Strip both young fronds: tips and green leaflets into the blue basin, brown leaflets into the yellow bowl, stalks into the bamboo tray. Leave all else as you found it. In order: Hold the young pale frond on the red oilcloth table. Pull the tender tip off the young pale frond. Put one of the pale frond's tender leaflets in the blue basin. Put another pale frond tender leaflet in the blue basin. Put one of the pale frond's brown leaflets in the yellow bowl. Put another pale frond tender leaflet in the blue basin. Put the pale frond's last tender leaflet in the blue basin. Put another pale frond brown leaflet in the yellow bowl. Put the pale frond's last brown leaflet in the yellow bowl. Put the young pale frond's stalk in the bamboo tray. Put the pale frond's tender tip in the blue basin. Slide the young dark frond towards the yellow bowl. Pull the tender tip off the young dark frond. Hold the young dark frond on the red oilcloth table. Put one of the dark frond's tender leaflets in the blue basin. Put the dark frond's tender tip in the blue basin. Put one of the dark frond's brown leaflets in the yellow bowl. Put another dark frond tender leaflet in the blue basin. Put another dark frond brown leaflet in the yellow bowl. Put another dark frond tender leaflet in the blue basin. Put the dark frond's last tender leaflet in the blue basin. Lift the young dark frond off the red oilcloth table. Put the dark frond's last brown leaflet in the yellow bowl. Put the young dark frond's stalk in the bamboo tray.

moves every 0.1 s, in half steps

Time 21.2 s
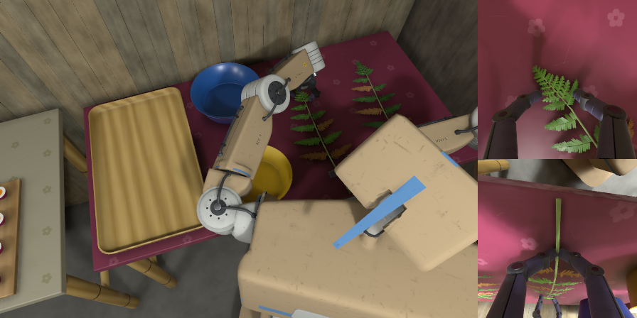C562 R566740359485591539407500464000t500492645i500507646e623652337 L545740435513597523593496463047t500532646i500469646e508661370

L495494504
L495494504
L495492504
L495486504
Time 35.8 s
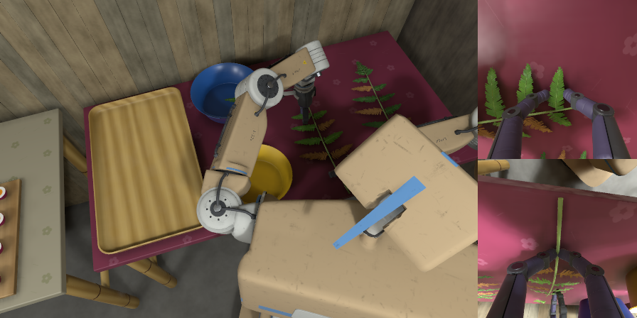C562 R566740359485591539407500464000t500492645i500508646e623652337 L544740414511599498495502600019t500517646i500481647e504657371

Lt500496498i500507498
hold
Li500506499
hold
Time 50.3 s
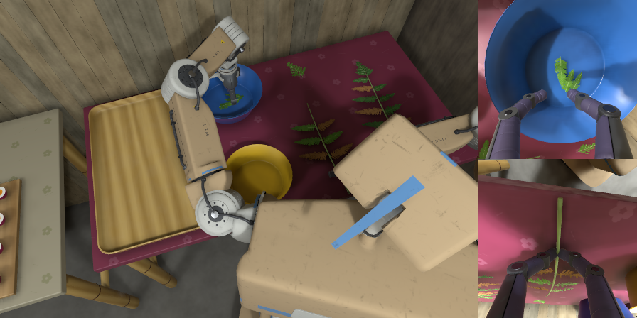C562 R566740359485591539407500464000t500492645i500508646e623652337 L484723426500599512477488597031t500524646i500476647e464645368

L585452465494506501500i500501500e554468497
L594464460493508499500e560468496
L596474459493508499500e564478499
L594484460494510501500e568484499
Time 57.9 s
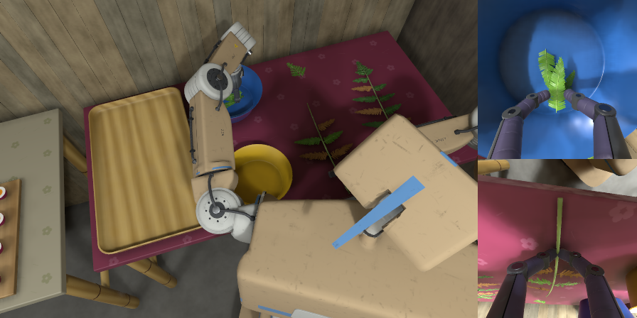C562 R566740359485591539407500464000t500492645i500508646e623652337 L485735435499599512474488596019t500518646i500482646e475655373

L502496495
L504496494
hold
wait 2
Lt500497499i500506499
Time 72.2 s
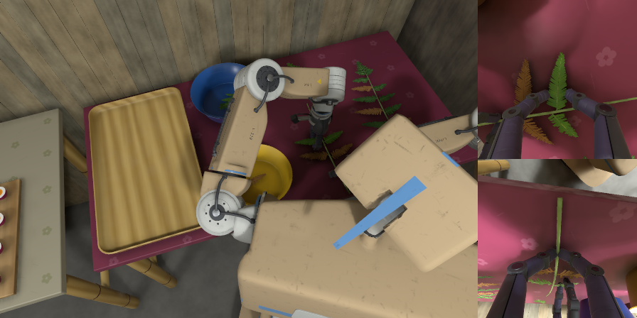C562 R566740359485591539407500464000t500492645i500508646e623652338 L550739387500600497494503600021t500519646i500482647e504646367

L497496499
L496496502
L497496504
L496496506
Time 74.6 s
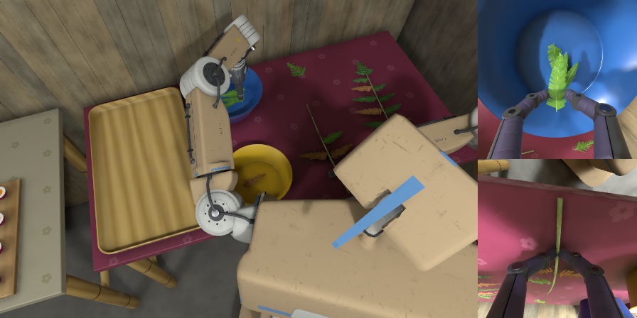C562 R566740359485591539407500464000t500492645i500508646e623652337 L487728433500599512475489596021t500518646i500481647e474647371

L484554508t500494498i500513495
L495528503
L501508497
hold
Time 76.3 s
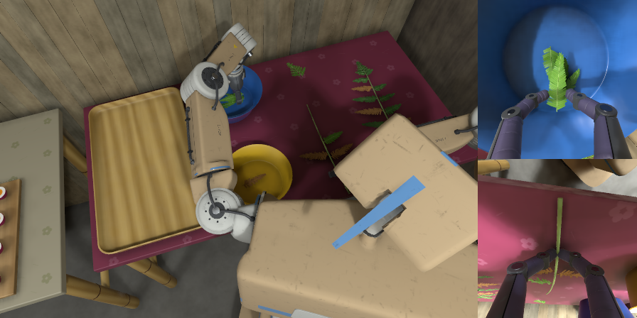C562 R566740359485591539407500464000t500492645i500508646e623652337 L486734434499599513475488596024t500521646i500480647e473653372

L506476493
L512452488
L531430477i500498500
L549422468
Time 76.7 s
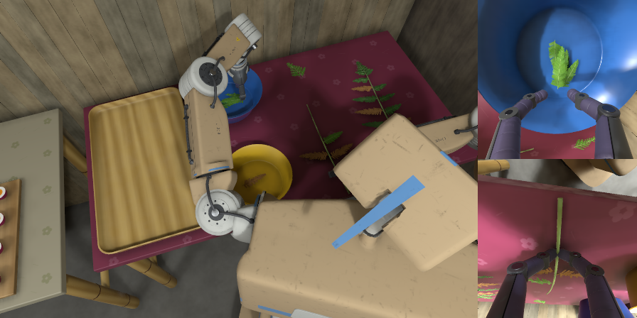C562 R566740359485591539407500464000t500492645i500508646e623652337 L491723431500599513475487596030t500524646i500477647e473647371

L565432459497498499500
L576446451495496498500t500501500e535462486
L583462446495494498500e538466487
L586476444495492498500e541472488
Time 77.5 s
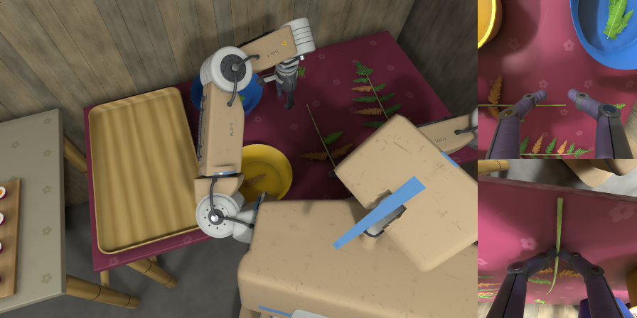C562 R566740359485591539407500464000t500492645i500508646e623652337 L528713409502600507465494594031t500524646i500477647e487634365

L588516443494494496500
L591522444494492496500
L585528447494492496500
L585532447496492495500
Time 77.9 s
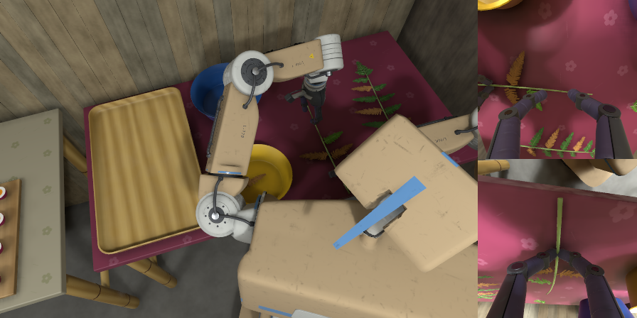C562 R566740359485591539407500464000t500492645i500508646e623652337 L547719397503600503460498592031t500524646i500477647e498638365

L583538450496492495500
L577548453496494495500
L557560462496496497500
L535566475
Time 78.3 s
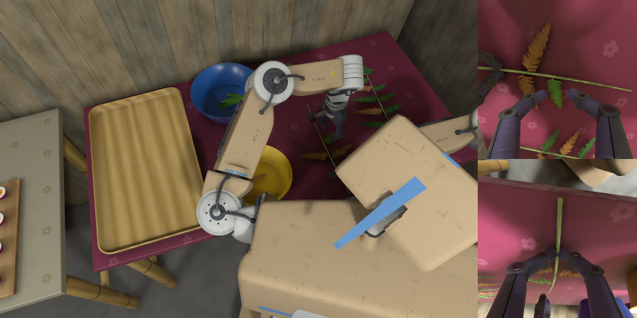C562 R566740359485591539407500464000t500492645i500508646e623652337 L562731388505600500456502590031t500524646i500476647e509646365

L515556489
L505540496
L499520498
hold
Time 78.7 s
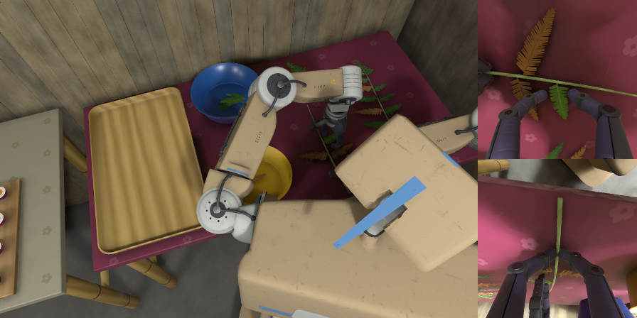C562 R566740359485591539407500464000t500492645i500508646e623652337 L563739388505600500456502590031t500524646i500476647e511652367

hold
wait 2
Rt500511495
L496498500
hold
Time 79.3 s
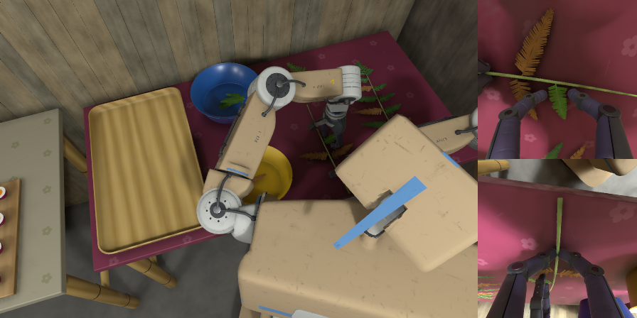C562 R566740359485591539407500464000t500492646i500507646e623652337 L562739388505600500456502590031t500524646i500476647e511652367

hold
hold
Lt500495500i500505500
hold
Lt500495500i500505500
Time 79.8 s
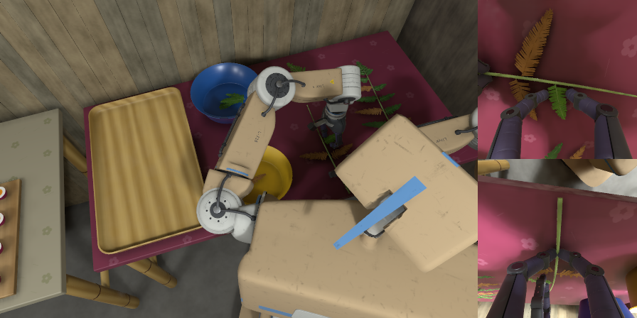C562 R566740359485591539407500464000t500492646i500507646e623652337 L562739388505600500456502590025t500521646i500480647e511652367

Li500506500
Lt500497499i500505498
Lt500496499i500505498
Lt500494498i500507497
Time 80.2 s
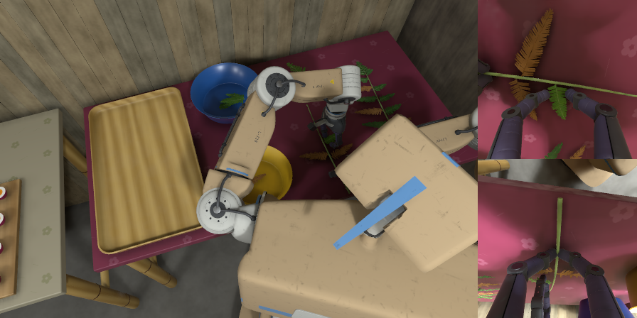C562 R566740359485591539407500464000t500492646i500507646e623652338 L562739388505600500456502590023t500520646i500481647e511652367

Li500506498
hold
L499496498
hold
Lt500492498i500511497
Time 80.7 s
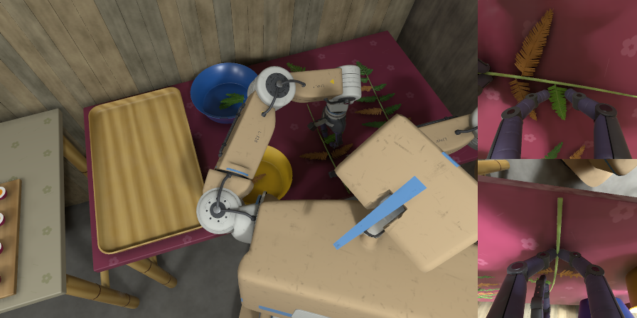C562 R566740359485591539407500464000t500492646i500507646e623652338 L562739388505600500456502590022t500519646i500481647e511652367

Li500512496
Lt500492497i500513496
hold
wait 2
L499498498
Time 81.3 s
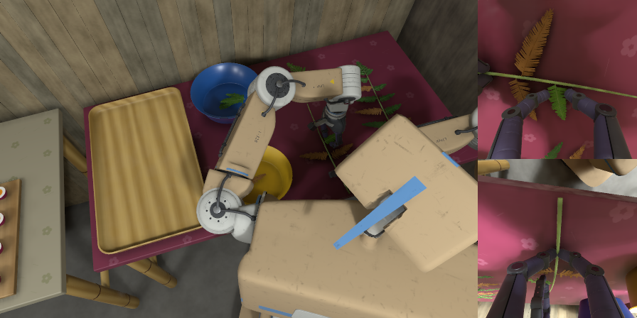C562 R566740359485591539407500464000t500492646i500507646e623652337 L562739388505600500456502590022t500519646i500481647e511652367

L498498501
L499498503
L497496504
L496494506
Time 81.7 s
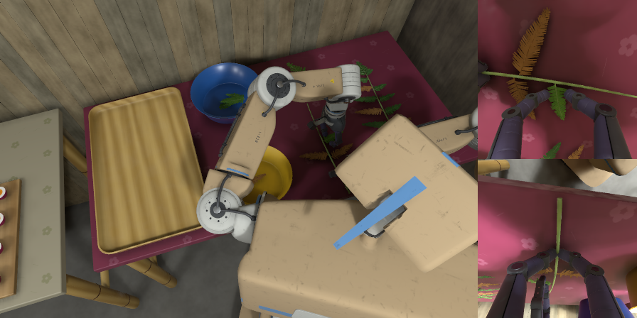C562 R566740359485591539407500464000t500492646i500507646e623652338 L562739389505600500456502590021t500519646i500481647e511652367

L496492506
L497492508
L495488509
L486474509
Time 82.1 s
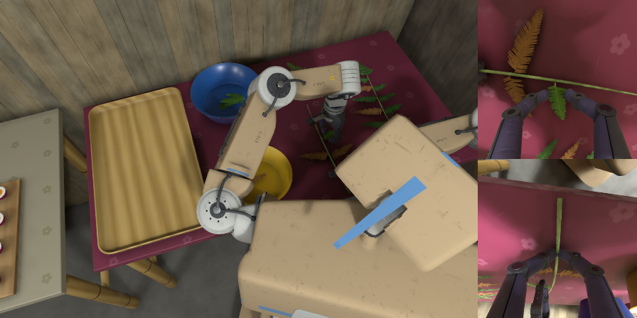C562 R566740359485591539407500464000t500492646i500507646e623652338 L561737392505600500456502590021t500519646i500481647e511652367

L473460513
L450452521503502501500
L430448530503506501500e451462503
L419448538504506503500e443460500
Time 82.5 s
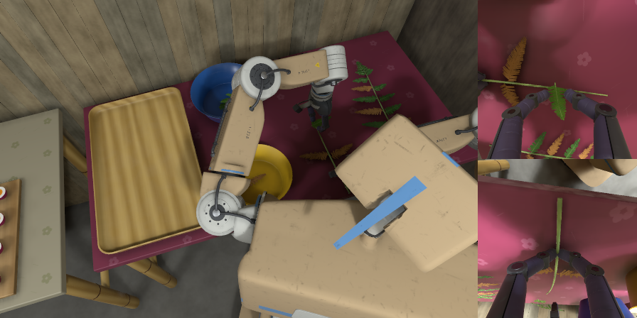C562 R566740359485591539407500464000t500492646i500507646e623652338 L549727398505600502458500591021t500519646i500481647e502645367

L416458537504506503500e449470500
L412462539504508503500
L412466539504508503500
L411468542504506505500
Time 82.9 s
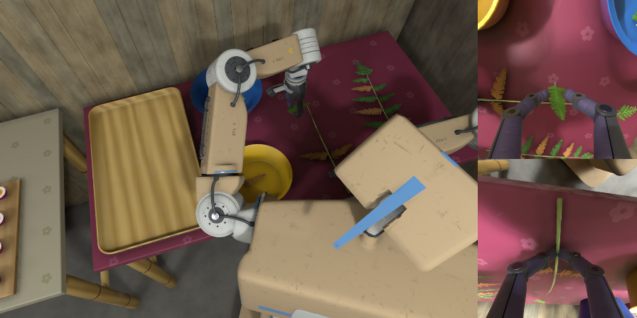C562 R566740359485591539407500464000t500492646i500507646e623652337 L530719407504600505463497593021t500519646i500481647e489638367

L409472542504506505500
L409478541504506505500
L409482542506506504500
L409486542506508504500
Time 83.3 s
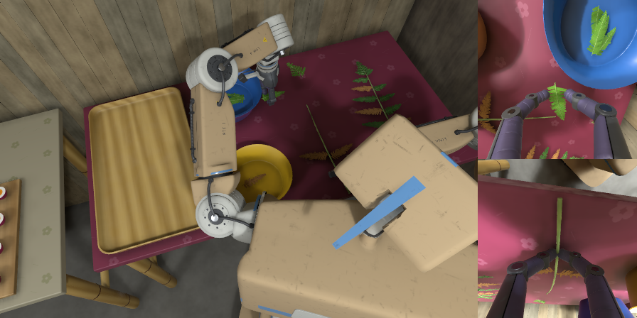C562 R566740359485591539407500464000t500492646i500507646e623652337 L510715417502600508468493595021t500519646i500481647e479636366

L409490542504508505500
L409498542504506505500
L409508542506506504500
L413520541505506502500
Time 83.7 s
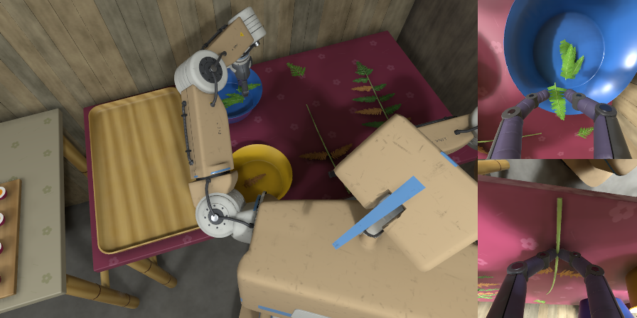C562 R566740359485591539407500464000t500492646i500507646e623652337 L490716428501599511474490596021t500519646i500481647e473638367

L417534539504504503500e487548519
L429552533504502503500e492564526
L441566525e496568524
L463562515e500556518
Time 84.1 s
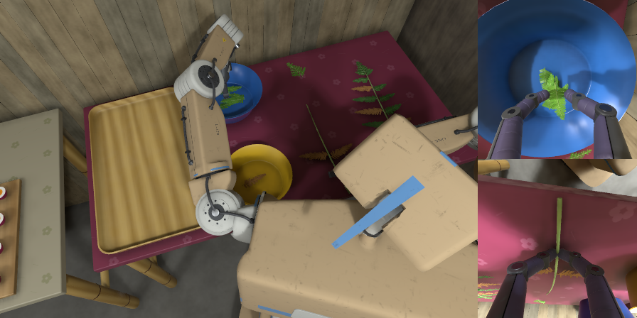C562 R566740359485591539407500464000t500492646i500507646e623652337 L475729435500599511475489596021t500519646i500481647e470650371

L483548506e502548514
L494524501e504530509
L498506496
hold
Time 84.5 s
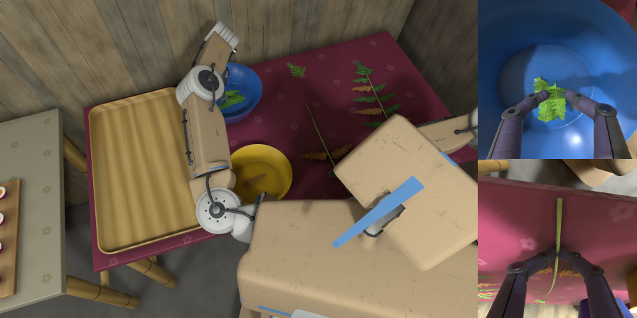C562 R566740359485591539407500464000t500492646i500507646e623652337 L473734436500599512475488596021t500519646i500481647e470655372

hold
hold
hold
L505496491
hold
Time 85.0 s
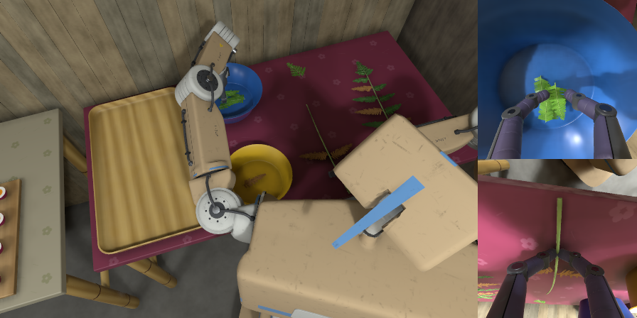C562 R566740359485591539407500464000t500492646i500507646e623652337 L473734436500599512475488596021t500519646i500481647e469655372

hold
hold
L502498495t500496499i500507498
L502500495t500499500i500501500
Lt500502500i500498500
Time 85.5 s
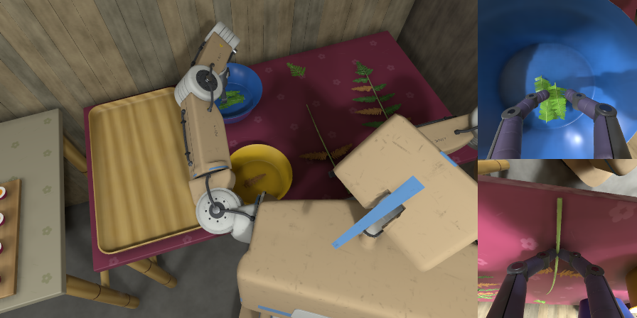C562 R566740359485591539407500464000t500492646i500507646e623652337 L474734436500599512475488596023t500519646i500480647e469655372

L502496495t500504500i500496500
L508478489t500504500i500496500
L518456483
L538438467i500498500
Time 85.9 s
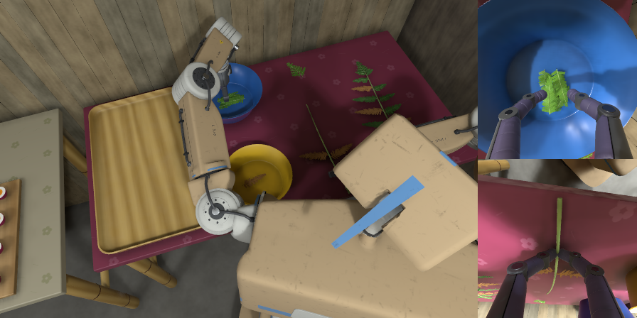C562 R566740359485591539407500464000t500492646i500507646e623652337 L476728433500599513475488596031t500524646i500476647e468652371

L555436452t500501500
L569444444497504499500i500500499e501454484
L576456440496506500500e516458488
L580466436494504501500e523462487
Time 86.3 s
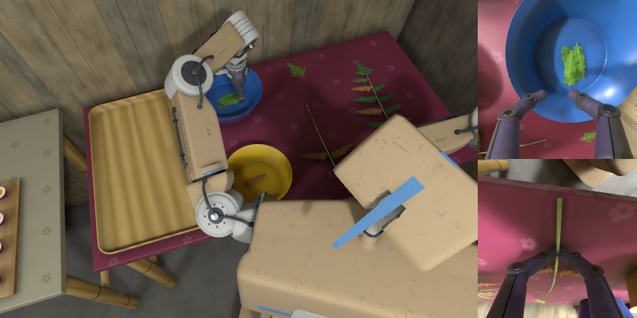C562 R566740359485591539407500464000t500492646i500507646e623652337 L491717422500599512478489597032t500524646i500476646e466642367

L583474432494506501500e526468490
L585482431493506499500e532472492
L586488433493506499500e537476494
L584494434493508499500e539486499
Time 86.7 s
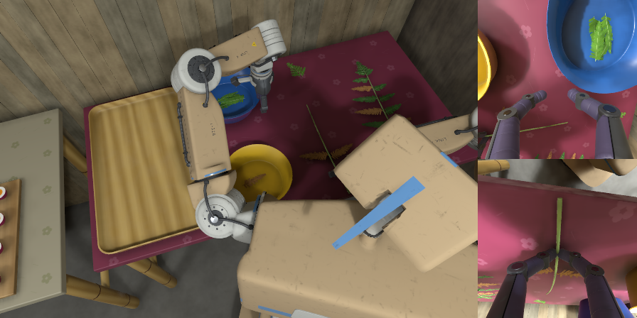C562 R566740359485591539407500464000t500492646i500507646e623652337 L509714408500600508482492598032t500524646i500476646e471634364

L588498432493508499500e545492501
L586502433493506499500e550488499
L584506434493506499500e555490499
L584510434493508499500
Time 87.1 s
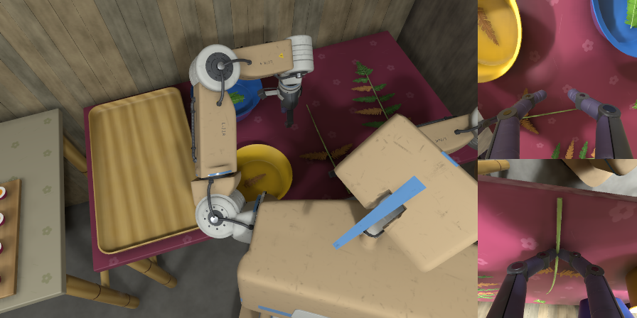C562 R566740359485591539407500464000t500492646i500507646e623652338 L528716394500600503487497599032t500524646i500476646e481631363

L582516435493508499500
L582522435493508499500
L579526438496506500500
L574538441496506500500
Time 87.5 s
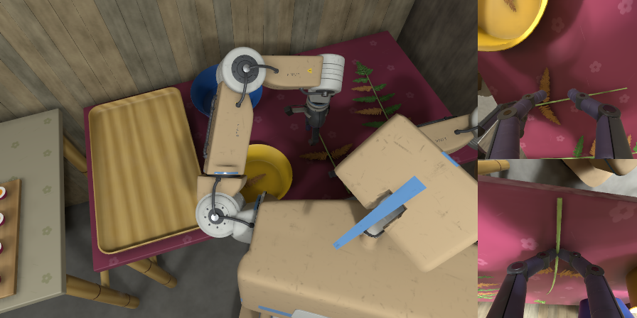C562 R566740359485591539407500464000t500492646i500507646e623652338 L546722380500600499493500600032t500524646i500476646e494634364

L566548447495506498500
L548560462
L529568477
L510560489
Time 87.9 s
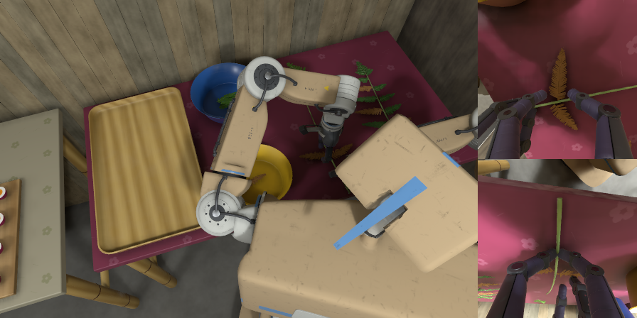C562 R566740359485591539407500464000t500492646i500507646e623652338 L555736373500600497495503600032t500524646i500476646e505643366

L501538497
L499518498
hold
L499498498
L499498498
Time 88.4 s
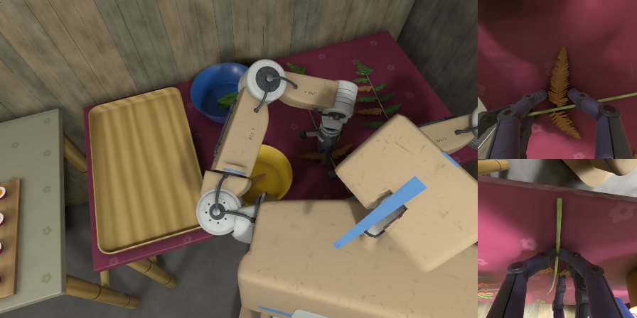C562 R566740359485591539407500464000t500492646i500507646e623652337 L555740373500600497495503600032t500524646i500476646e506647367

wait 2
L497496499
L496498502
hold
L499498498
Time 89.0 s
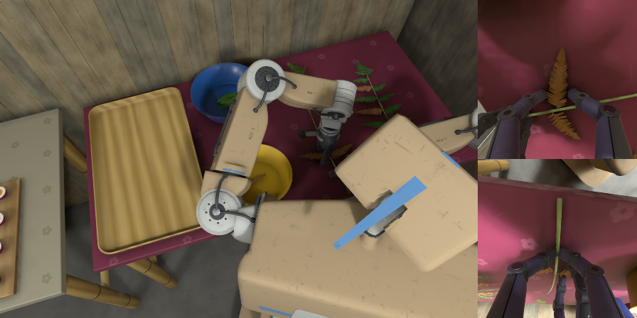C562 R566740359485591539407500464000t500492646i500507646e623652338 L555740373500600497495503600032t500524646i500476646e505647367

Rt500512494i500482491
hold
Lt500495500i500504500
hold
Lt500495500i500504500
Lt500499500i500504500
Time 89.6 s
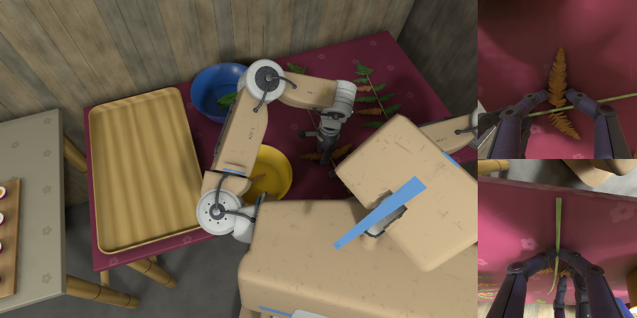C562 R566740359485591539407500464000t500492645i500507646e623652338 L555740373500600497495503600025t500521646i500479646e505647367

Lt500498499i500502499
Lt500496499i500505499
Li500504499
Lt500495499
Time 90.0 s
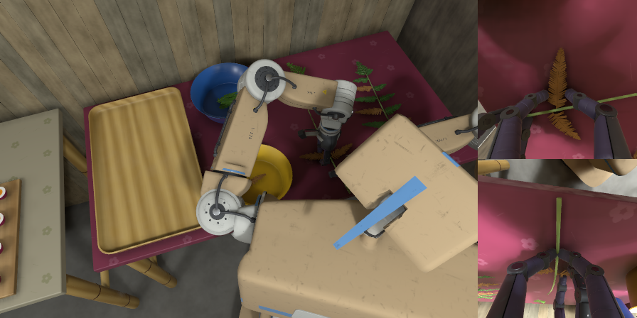C562 R566740359485591539407500464000t500492645i500507646e623652338 L555740373500600497495503600024t500520646i500479647e505647367

Li500505499
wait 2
Lt500493498i500509497
Lt500492497i500510496
Li500511496
Lt500492497
Li500511497
hold
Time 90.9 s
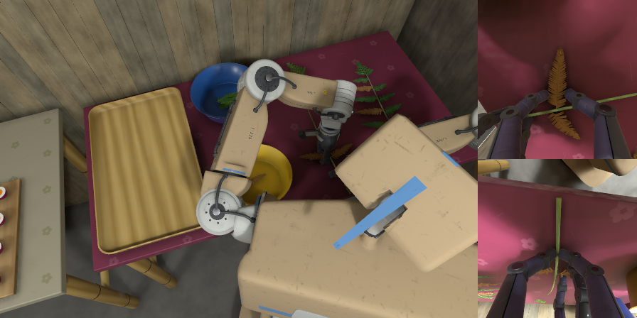C562 R566740359485591539407500464000t500492645i500507646e623652338 L555740373500600497495503600023t500519646i500480646e505647367

hold
hold
L498496501
L496496502
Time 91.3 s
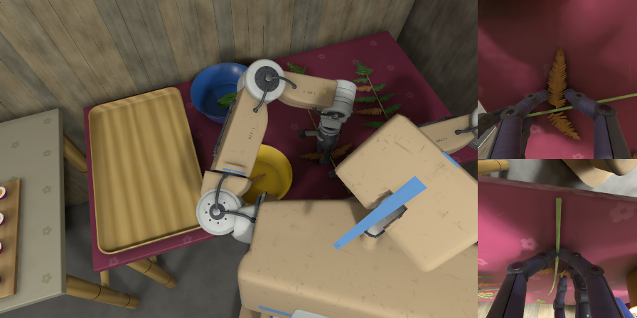C562 R566740359485591539407500464000t500492645i500507646e623652338 L555740374500600497495503600023t500519646i500480646e505647367

L497496504
L496494506
L494494507
L493492508
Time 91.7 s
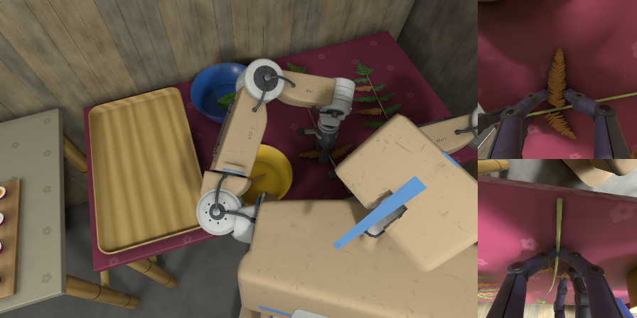C562 R566740359485591539407500464000t500492645i500507646e623652338 L554739375500600497495503600023t500519646i500479647e504647368

L493486508
L493470503
L491452495
L475432485499498503500
